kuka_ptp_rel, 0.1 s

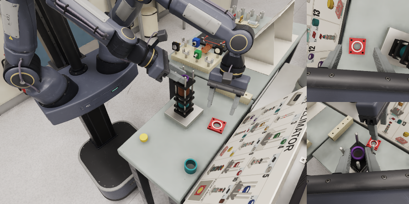R joints -65 44 -33 104 93 13 85, 479 173 195, 51 58 -64, 75 -66 0, 28. L joints -18 54 -44 65 32 68 84, 614 214 114, 7 -25 -97, -96 -28 1, 64. Torso joints 584. Base. Camera 834 -220 630, -56 41 -72, 67 74 -9

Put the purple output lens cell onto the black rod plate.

R: PTP_REL {A1 0.00, A2 -0.01, A3 0.01, A4 0.02, A5 0.11, A6 -0.01, A7 -0.11}
R: GRIP(0.3)
